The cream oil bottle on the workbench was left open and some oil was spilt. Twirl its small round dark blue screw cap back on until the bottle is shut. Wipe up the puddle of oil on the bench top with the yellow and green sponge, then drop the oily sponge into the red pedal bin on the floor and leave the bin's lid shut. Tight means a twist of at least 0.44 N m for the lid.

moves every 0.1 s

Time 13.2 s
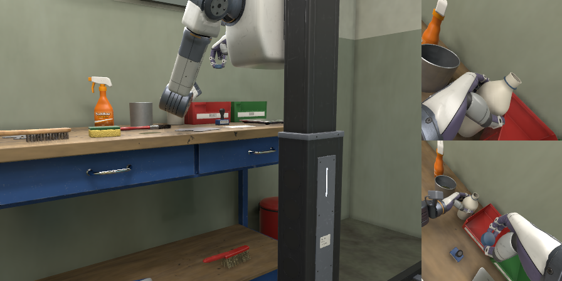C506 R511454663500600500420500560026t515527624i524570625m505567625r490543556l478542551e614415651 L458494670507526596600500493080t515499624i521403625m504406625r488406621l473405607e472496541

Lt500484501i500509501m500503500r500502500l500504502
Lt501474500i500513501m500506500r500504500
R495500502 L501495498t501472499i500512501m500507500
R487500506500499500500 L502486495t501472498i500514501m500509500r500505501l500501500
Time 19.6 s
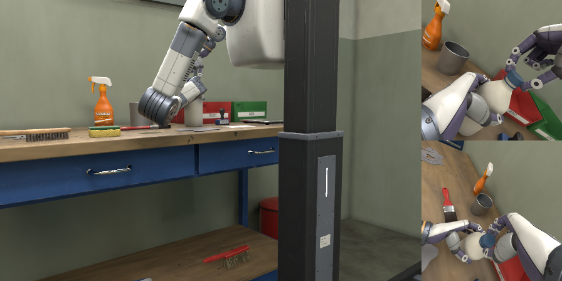C506 R481471637500600500404500529029t515523624i524568626m507567625r490540566l479539559e585422654 L482494637540526588591500459073t515495625i521408626m504408625r488407621l472410609e462501507

Rt505542483i497479492m499482491r500500497l501500497
Rt506544480i497476491m499479490
R500500500500504500500t506544479i497475490m499479490r500500497l501501497
R500500499500521500500r500500497 Lt502451488m500516498
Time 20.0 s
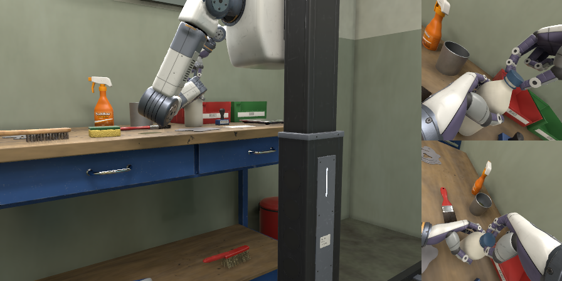C506 R481472637500600499405500531026t514525624i525567625m507566624r490540563l479539556e585422654 L482494637540526588591500459072t515495625i521408626m504408625r488407621l472410609e462501507

R501500499500540499500r500500497l500500498
R500500499500549499500m499478490r500500497l500500498
R499501500501551499500e459499492
R500500500501551499500t512543480r500501497l500501498
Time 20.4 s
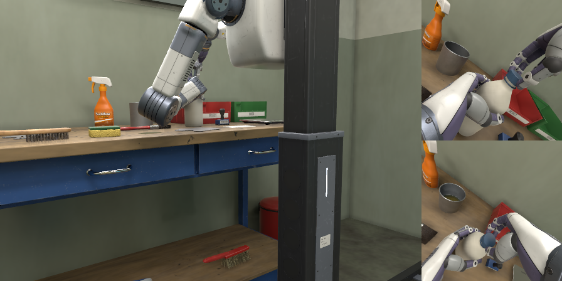C506 R482472637500600499453500588025t510526623i527566625m506566624r491540559l479540553e572421652 L482494637540526588591500459072t515495625i521408626m504408625r488407621l472410609e462501507

R500501500500551499500e455492485
R500501500500550499500e455475480
R500501500500551499500t512544479i493476491m499479490r499501499l500501499e456465475
R499501500501551499500e459463471
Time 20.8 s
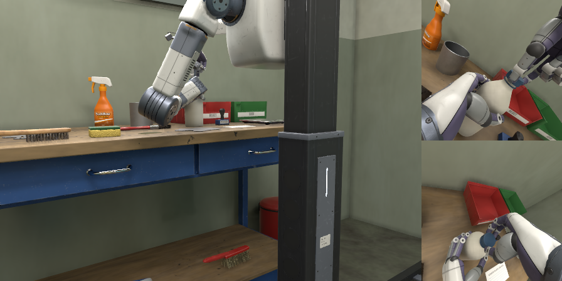C506 R482472636500600499527501596025t513526624i524567625m505565624r490541557l478541552e553412643 L482494636540526588591500459072t515495625i521408626m504408625r488407621l472410609e462501507

R499501500501551499500e463468469
R499501501500551500500i497474490m500480491r500501499e468483473
R498500502500552500500e475512484
R499501502500551500500
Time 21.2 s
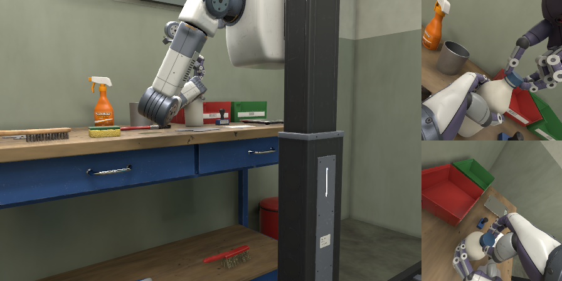C506 R482472636500600500586500551026t518525624i523568626m505564625r490542556l478541551e540406633 L482494637540526588591500459072t516495625i521408626m504408625r488407621l472410609e462501508

R500501502500551500500t505544479r500501499e483510488
R500501501500551500500e485501487
R499501500500551500500e491502491
R499501501500551500500t503544479m500482491
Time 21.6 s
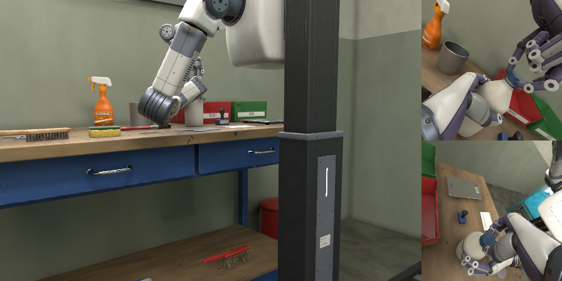C506 R482472636500600501597500477026t517525624i523568625m505564625r490543556l478541551e534409628 L482494636540526588591500459072t516495625i521408626m504408625r488407621l472410609e462501508

R499501502500551500500
R500501502499551501500
R500501502500551501500
R500501502500550501500
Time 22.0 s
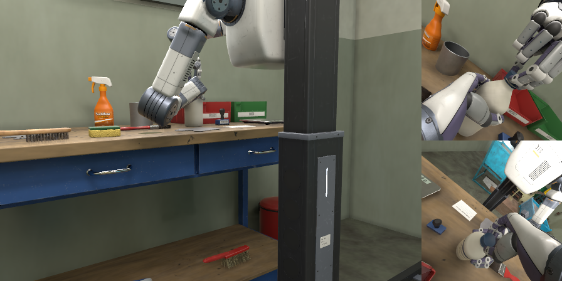C506 R481472636500600501555500417026t514526624i523568625m504564625r490543556l478541551e539413634 L482494637540526588591500459073t515495625i521408626m504408625r488407621l472410609e462501507

R500501501500549501500 Lr500509501l501502501
R501500501499540500500
R501500502499529500500
R500500501500523501500
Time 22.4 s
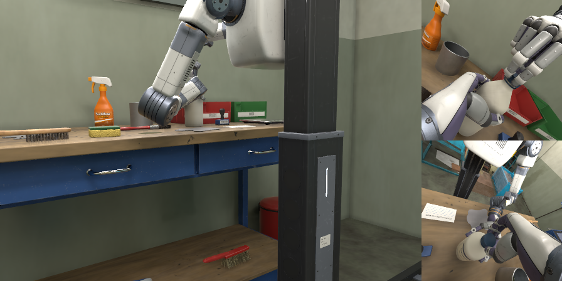C506 R482472636501600500509500400025t511526624i523567625m504565625r490543556l478541551e552412643 L482494637540526588591501459073t515496625i522409626m504408625r488407622l473411609e462501507

R499500500500521501500m501480490 Lr500508500l500501500
R500500501500521501500
R500500501500522501500
R500500501500522500500
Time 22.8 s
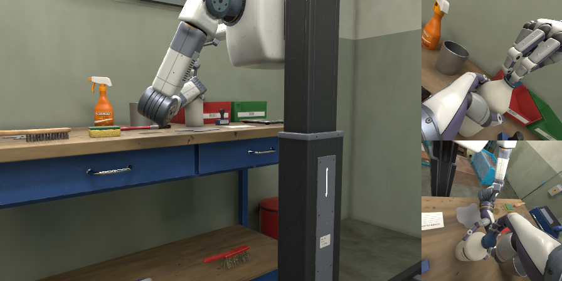C506 R482472636500600500473500404024t505527623i523565625m504566625r490543556l478541551e561410647 L482494637540526588591500458073t516496625i521408626m504408625r488407622l473412609e462500507

R499500501500521500500t517542480m501478489
R498500501501516501500
R499500501501511501500t521542480
R499500502500508500500t523543479
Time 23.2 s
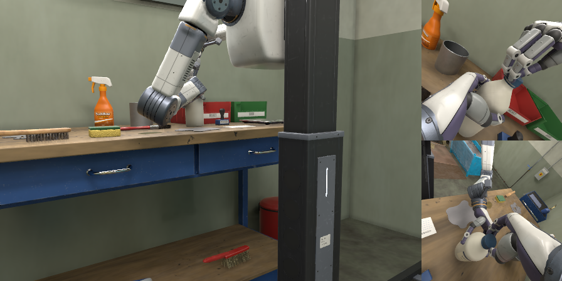C506 R482472636500600499454500411023t502527622i524564625m509567625r490543556l478541551e567408649 L482494637541526588591500458072t516496625i521409626m504408625r488408622l473412609e461500508

R499500502500508500500
R499500501501508500500t525543479m496477489
R500500501501508500500
R500500501500498500500t526544478 L500499500500500500500
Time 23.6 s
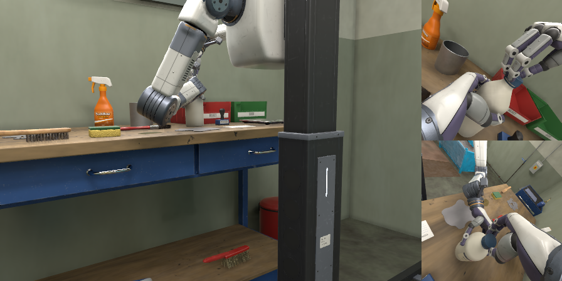C506 R482472636500600499447500415023t503527622i525564625m507567625r490543556l478541551e569407649 L482494637541526587590500457072t516496625i521409626m504408625r488408622l473412609e461500507

hold
R498500500
hold
Rt525544477i496476490
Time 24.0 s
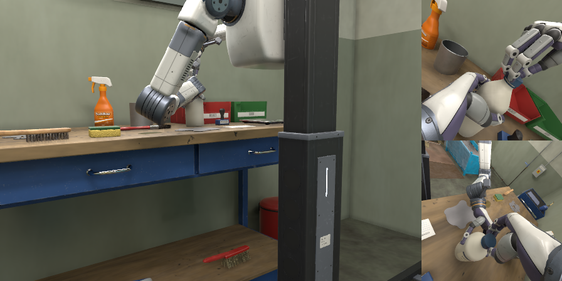C506 R481472636500600499452500412024t505527623i525565625m507566625r490543556l478541551e568408649 L482494637542526587590499456073t516496625i521409626m504408625r488408622l473412609e460500507

Rt516527492i497486495m499487495
Rt501503500i499499500m500499500
Rt499498500i498502500m500502500 L499500500
Rt500497500i499504500m500504500
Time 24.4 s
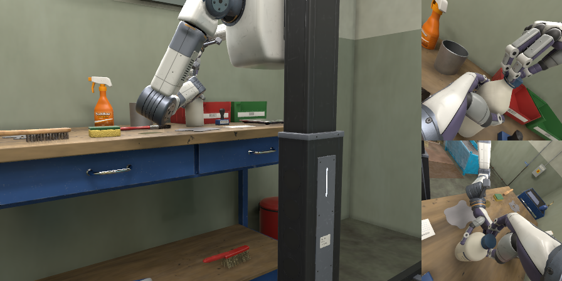C506 R481472636500600499451500413028t503524623i525566625m507569625r490543556l478541551e568408649 L482494637542526587590499457073t516496625i521409626m504408625r488408622l472412609e460500507

Rt504491500i500509500m500508500r500499502l500499502 Lt499450488m501515499l500499500
Rt509484500i500518500m500516500r500498504
Rt509488501i499514500m500510500l500498505
Rt506495501i499506500r500499506l500499503
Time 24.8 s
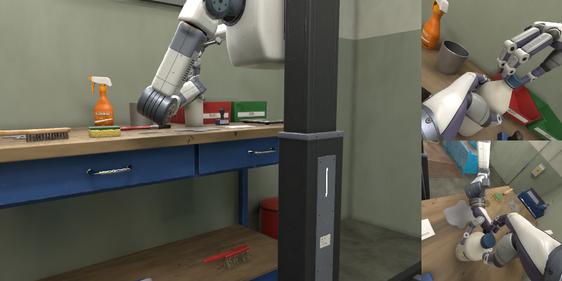C506 R481472636500600499451500413057t512510624i525583625m507582625r490541560l478540555e568407649 L482494637541526587591500458073t514496624i521409626m505408625r488407621l472410609e461500507

Rt503501501
Rt502502500r500499504l501500502
R501493500r500500502
R502479501r500500502
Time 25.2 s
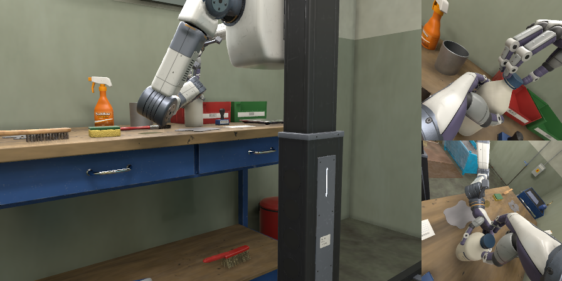C506 R481470636500600499451500413054t514512624i524582625m507582625r490540565l479539557e569407649 L482494637541526588591500458073t514496624i521409626m505408625r488407621l472410609e461500507

R505468502500496500500l500500502 L500496501
R511464503500488500500r500500501 L499488502
R517468505500479500500 L495483507500498500500t503450488l500502500
R523475507500469500500 L489486515500495500500
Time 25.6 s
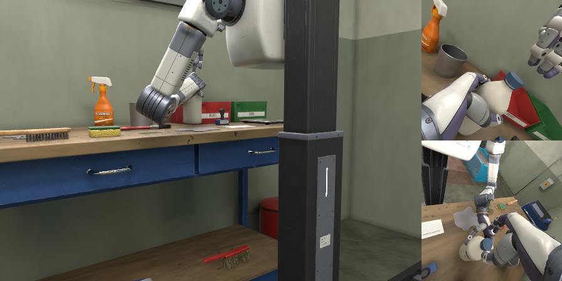C506 R487455638500600500472500404054t515512624i524582625m507582625r490540566l478539559e569402648 L480489639539526588592499460073t513496624i521409626m504408625r488407621l472410609e460500510

R527481507500462500500 L483493524500491500500e508501525
R528483507500460500500 L475496533501488501500t505451488l501501501e513501532
R528484507500460500500 L471498538501486501500e516500538
R528485507500459499500 L470498540500485500500e517497541
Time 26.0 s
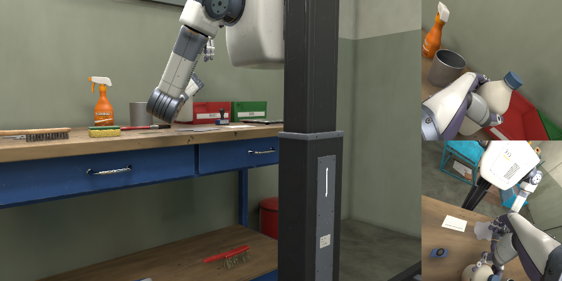C506 R499448642499600500532500405054t515512624i524582625m507582625r490540566l478539559e566401646 L468488654522526594597500477073t514495624i521409626m504408625r488407621l472410609e465500523

R525488505501459499500e492487493 L472498538500486500500t505451488l500504501e517494540
R517494501501460499500e490477488 L476499532500488501500e516493536
R512500498501460499500e488470483 L482501524500490501500e513493527
R510502498500460499500e490472483 L489505514500494500500i499525498l500501500e507496516
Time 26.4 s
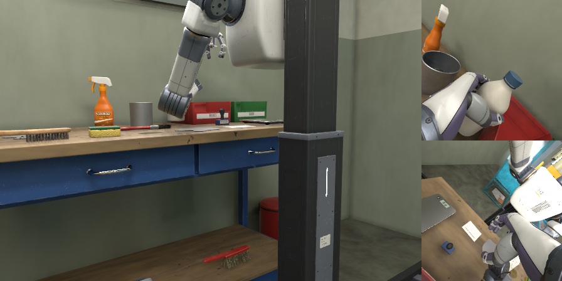C506 R507446643499600500580501440054t515512624i524582625m507582625r490540566l478539559e563392641 L458489667507526596600501493072t515496624i521409626m504408625r488407622l472411609e471497539

R510503498500460499500e495479487 L494510505
R510503498500459500500e501485492 L498513501
R509503498500460500500e504482491 L500510500t504451488i500525499m500515498l501500500
R509503498500461500500e507478489 L501504500
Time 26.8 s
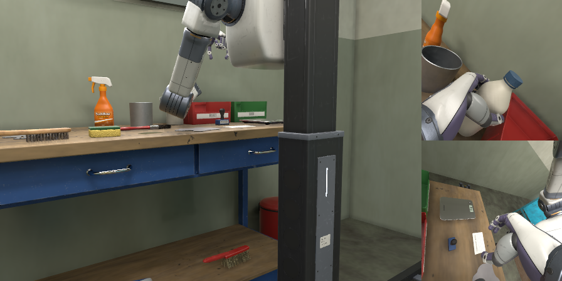C506 R511447642500600500600500498054t515512624i524582625m507582625r490540566l478539559e563383637 L457494668506526597600500494072t515495624i521408625m504408625r487407622l472410609e472497540

R510503498500460500500e511477489
R510503498500460500500e516483494
R509503498500460500500e521489500
R509503499500461500500e524493503
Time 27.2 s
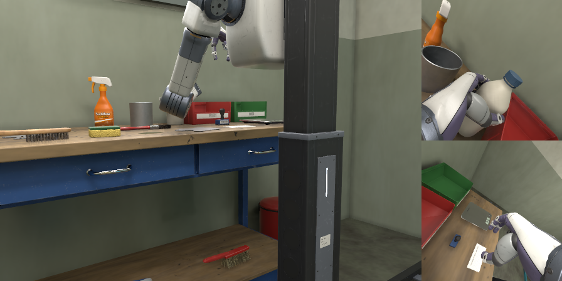C506 R515449642500600500583500555054t515512624i524582625m507582625r490540566l478539559e570376634 L457494668506526596600500494072t516495624i521408625m504408625r488407622l473410609e472497540

R509503499500460500500
R510502498500460500500
R510503498500461500500
R509503498500460500500
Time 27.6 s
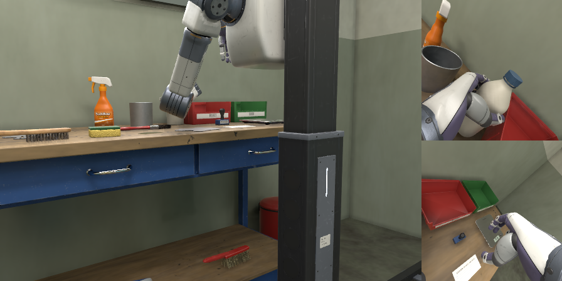C506 R519450641500600500537500593054t515512624i524582625m507582625r490540566l478539559e583375637 L457494668506526596600500494072t516495624i521408625m504408625r488407622l473410609e473497540

R509503499500460500500
R509503499500461501500
R510503499500461501500
R510503498500460500500
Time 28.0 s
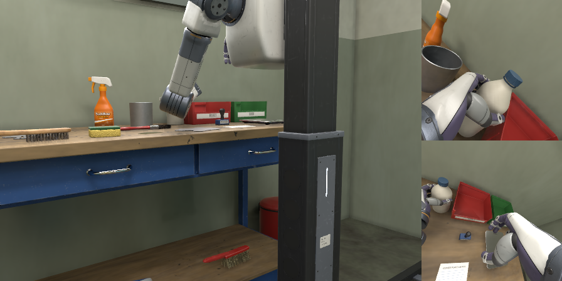C506 R523451641500600500477500597054t515512624i524582625m507582625r490540566l478539559e603381641 L457494668506526596600500494072t517495624i521408625m504408625r488407622l473411609e472497540

R509503499501464500500 Lt501451489
R507503499501472500500
R504502499500482500500
hold
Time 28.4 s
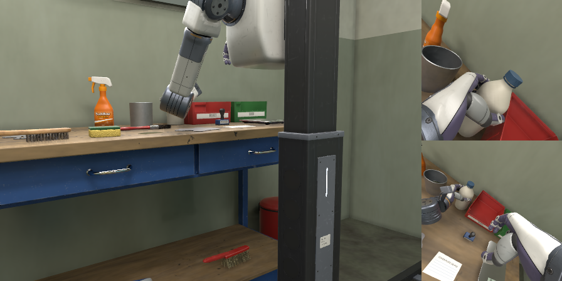C506 R526452640499600500443500583054t515512624i524582625m507582625r490540566l478539559e619390642 L457494668506526596600500494072t516495625i521408625m504408625r488407622l473411609e472497540

hold
R499500500500500500500
hold
hold
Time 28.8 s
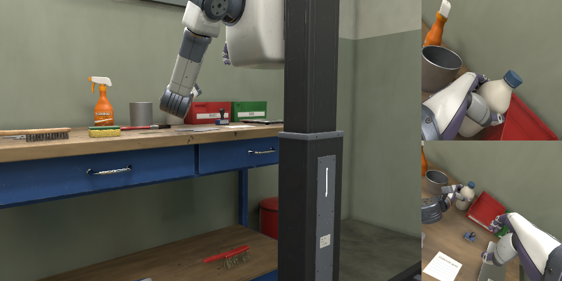C506 R525452640499600500443500582054t515512624i524582625m507582625r490540566l478539559e620390642 L457494668506526596600500494072t516495625i521408625m504408625r488407622l473411609e473497540

L500501500t499471497i500514500m500508499r500504500
Lt500497500i500501500m500501500r500501500
L500501499t500502500i500498500m500498500r500498500l500499500
Lt500503499i500496500m500496500r500496500l500498499
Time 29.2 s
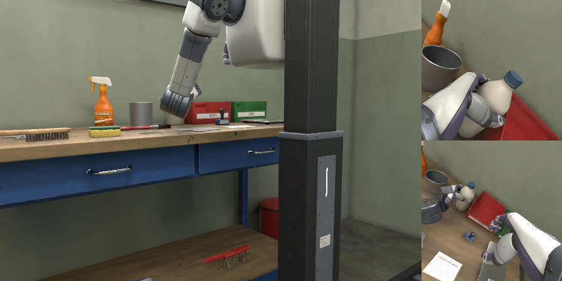C506 R526452640499600500443500582054t515512624i524582625m507582625r490540566l478539559e620390642 L457494668506526596600500494079t517500624i521406625m504406625r488406621l473410609e473497540

Lt500509499i500492500m500491500r500493500l500492497
Lt499519496i500490499m500487500r500491500l499486493
Lt499515497m500491500r500492500
Lt499505499i500496499r500494500
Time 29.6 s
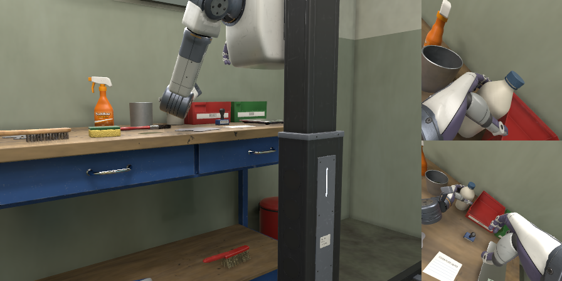C506 R525452640499600500443500582054t515512624i524582625m507582625r490540566l478539559e620390642 L457494668506526596600500494096t516516621i521396624m504394625r487396622l473399604e473497540

Lt500498502
Lt500497502
hold
hold
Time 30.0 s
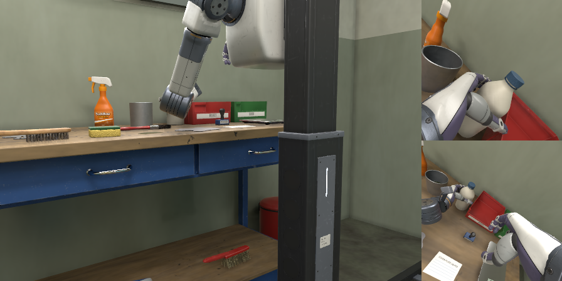C506 R525452640499600500443500582054t515512624i524582625m507582625r490540566l478539559e620390642 L457494668506526596600500494096t516513623i521395624m504394625r487393622l473399604e473497540

Lt500499500
hold
hold
L500500499
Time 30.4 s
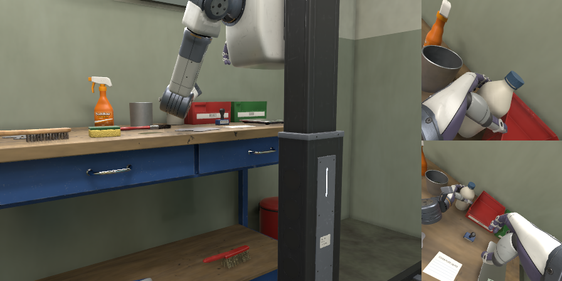C506 R525452640499600500443500582054t515512624i524582625m507582625r490540566l478539559e620390642 L457494668506526596600500494096t516512623i521395624m504394625r487393622l473399604e473497540

L499498494
L499495484
L498491475
L498487469
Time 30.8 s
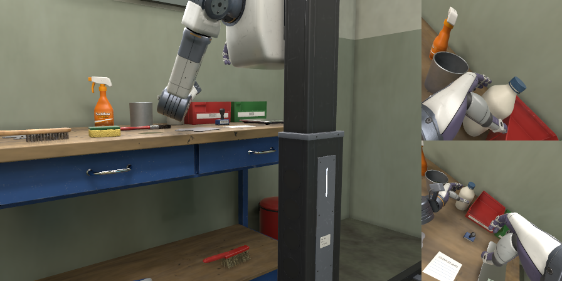C506 R525452640499600500443500582054t515512624i524582625m507582625r490540566l478539559e620390642 L457492662506526596600500494096t516512623i521395624m504394625r487393622l473399604e471499534

L496482463e486504470
L494478454e479502463
L489480447496503503500
L482488442489509508500
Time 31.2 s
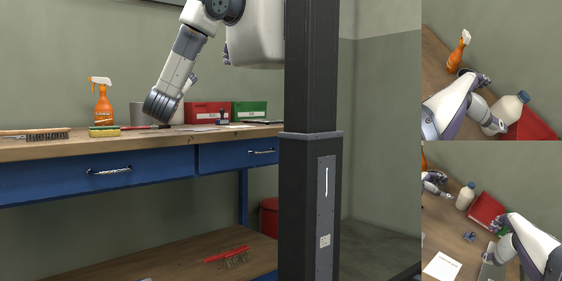C506 R526453640499600500443500582054t515512624i524582625m507582625r490540566l478539559e620390642 L453483639508531595600503491096t516512623i521395624m504394625r487393622l473398604e463500518

L478493440484513511500e442468439
L476496440483514511500e441455436
L476499441483513511500e449445435
L477499440484513511500e457434434
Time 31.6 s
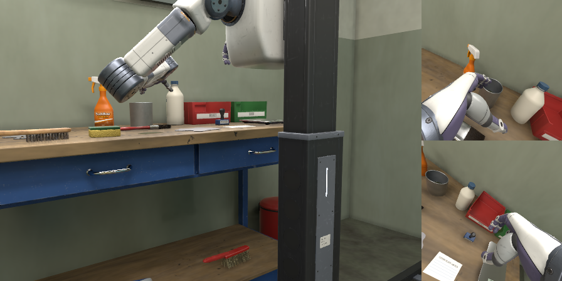C506 R525452640499600500443500582054t515512624i524582625m507582625r490540566l478539559e620390642 L444483612518555581594514469096t516512623i521395624m504394625r487393622l473398604e440482490

L478499440484513511500e466424435
L478500441484513511500e476413440
L477503442484513511500
L477507442482514512500
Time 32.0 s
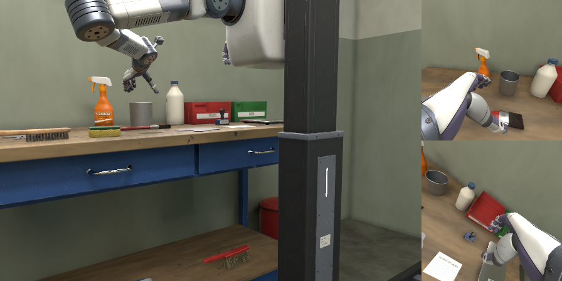C506 R525452640499600500443499582054t515512624i524582625m507582625r490540566l478539559e620390642 L435484585521576561583519447096t516512623i521395624m504394625r487393622l472398604e429445464

L478510443481514512500
L479513444481514513500
L478514444481515513500
L478515443481515513500
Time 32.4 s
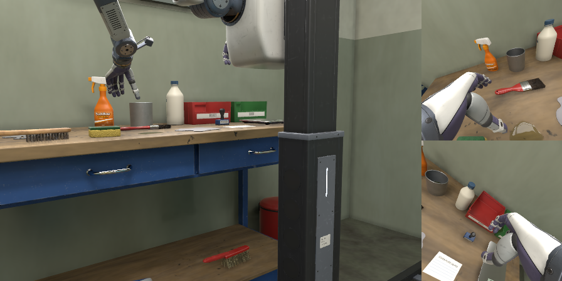C506 R526452640499600500443500582054t515512624i524582625m507582625r490540566l478539559e620390642 L426491559515594532565515426096t516512623i521395624m504394625r487393622l472398603e433406457

L479515444481514512500
L480514446482514512500
L484513453484512511500
L488510465487509508500
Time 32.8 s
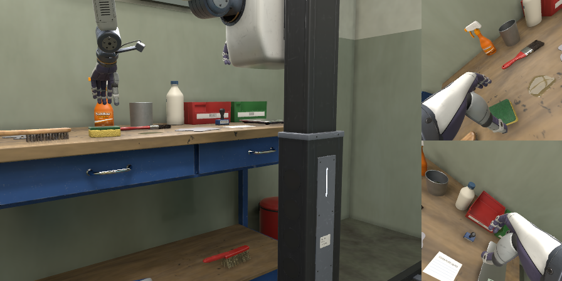C506 R525452640499600500443500582054t515512624i524582625m507582625r490540566l478539559e620390642 L418497535503600505548504412096t516512623i521395624m504394625r487393622l472398603e439389459

L492506478492506505500
L496503491
hold
hold
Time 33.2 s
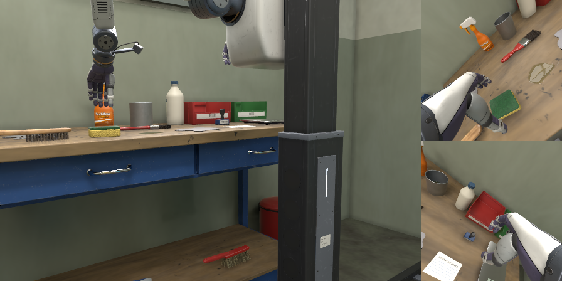C506 R525452640499600500443500582054t515512624i524582625m507582625r490540566l478539559e620390642 L416498531500600501545501410096t516512623i521395624m504394625r487393622l472398603e440386460

hold
hold
hold
hold
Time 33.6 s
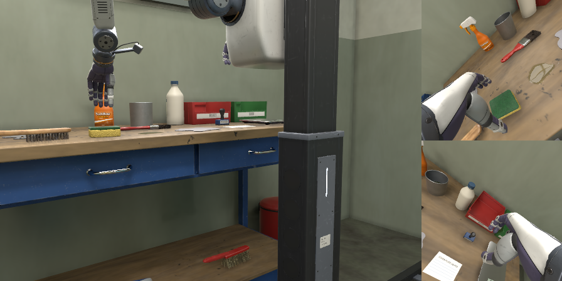C506 R525452640499600500443500582054t515512624i524582625m507582625r490540566l478539559e620390642 L416498532500600501545501411096t516512623i521395624m504394625r487393622l472397603e440386460

hold
hold
hold
hold
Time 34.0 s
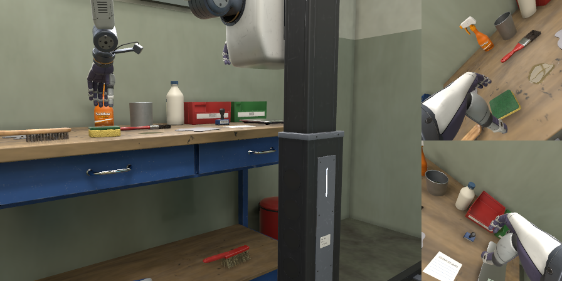C506 R525452640499600500443500582054t515512624i524582625m507582625r490540566l478539559e620390642 L416498532500600501545501411096t516512623i521395624m504394625r487393622l472397603e440386460

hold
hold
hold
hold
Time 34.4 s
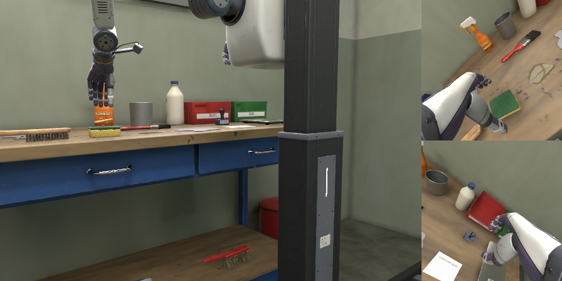C506 R525452640499600500443500582054t515512624i524582625m507582625r490540566l478539559e620390642 L416498532500600501545501411096t516512623i521395624m504394625r487393622l472397603e440386460

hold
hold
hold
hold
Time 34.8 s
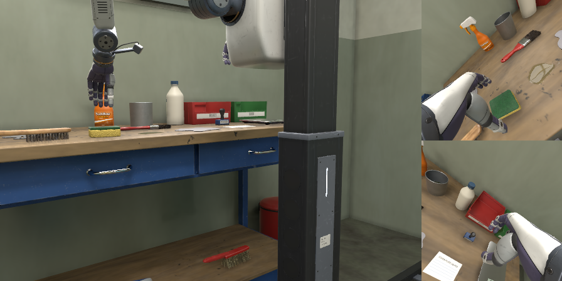C506 R525452640499600500443500582054t515512624i524582625m507582625r490540566l478539559e620390642 L416498532500600501545501411096t516512623i521395624m504394625r487393622l472397603e440386460

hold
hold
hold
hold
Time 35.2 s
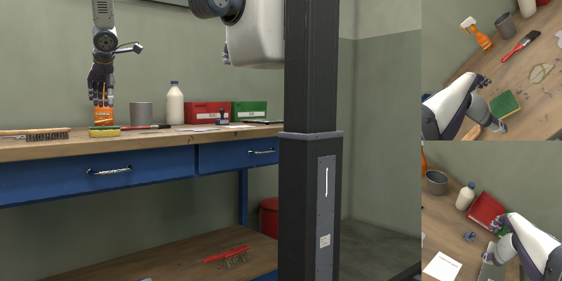C506 R525452640499600500443500582054t515512624i524582625m507582625r490540566l478539559e620390642 L416498532500600501545501411096t516512623i521395624m504394625r487393622l472397603e440386460

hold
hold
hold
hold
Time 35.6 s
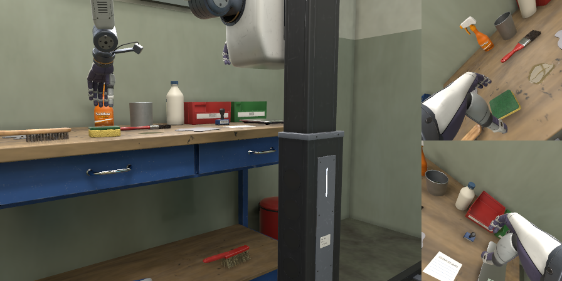C506 R525452640499600500443500582054t515512624i524582625m507582625r490540566l478539559e620390642 L416498532500600501545501411096t516512623i521395624m504394625r487393622l472397603e440386460

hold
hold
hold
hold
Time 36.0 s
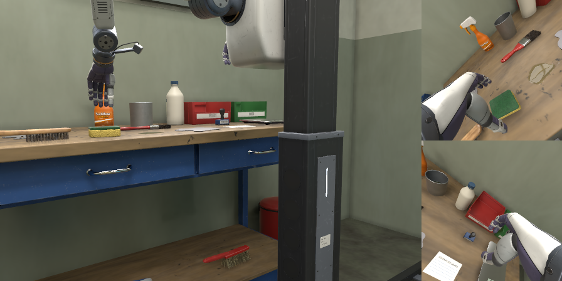C506 R525452640499600500443500582054t515512624i524582625m507582625r490540566l478539559e620390642 L416498532500600501545501411096t516512623i521395624m504394625r487393622l472397603e440386460

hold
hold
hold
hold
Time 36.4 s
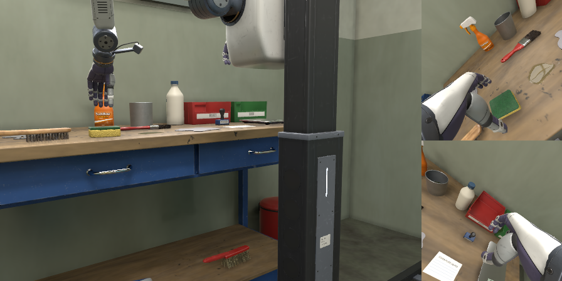C506 R525452640499600500443500582054t515512624i524582625m507582625r490540566l478539559e620390642 L416498532500600501545501411096t516512623i521395624m504394625r487393622l472397603e440386460

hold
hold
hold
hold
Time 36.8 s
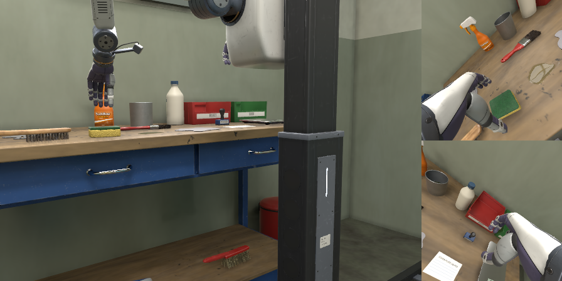C506 R525452640499600500443500582054t515512624i524582625m507582625r490540566l478539559e620390642 L416498532500600501545501411096t516512623i521395624m504394625r487393622l472397603e440386460

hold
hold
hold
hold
